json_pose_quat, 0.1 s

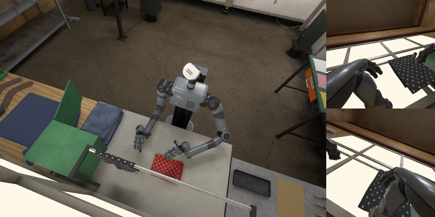R 623 -201 1071, 94 35 -7, 6 4 100, 73, tips 17 2 124, 28 91 125, 6 91 125, -17 92 121. L 605 7 1067, 86 -50 -7, -6 4 -100, 73, tips 17 -2 124, 28 -91 124, 6 -91 125, -17 -91 121. Base. Camera 924 36 2290, -50 -14 -86, -35 93 5
{"right": {"position": [0.623, -0.201, 1.071], "rotation": [0.394, 0.413, 0.602, 0.558], "gripper": 0.073, "thumb": [0.017, 0.002, 0.124], "index": [0.028, 0.091, 0.125], "middle": [0.006, 0.091, 0.125], "ring": [-0.017, 0.092, 0.121]}, "left": {"position": [0.605, 0.007, 1.067], "rotation": [0.338, -0.365, 0.636, -0.590], "gripper": 0.073, "thumb": [0.017, -0.002, 0.124], "index": [0.028, -0.091, 0.124], "middle": [0.006, -0.091, 0.125], "ring": [-0.017, -0.091, 0.121]}, "base": [0.000, 0.000, 0.000]}

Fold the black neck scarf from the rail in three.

{"right": {"position": [0.642, -0.212, 1.074], "rotation": [0.431, 0.406, 0.560, 0.579], "index": [0.027, 0.092, 0.125], "ring": [-0.016, 0.092, 0.121]}, "left": {"position": [0.618, -0.007, 1.072], "rotation": [0.374, -0.362, 0.595, -0.613], "index": [0.027, -0.091, 0.124], "ring": [-0.016, -0.092, 0.121]}}
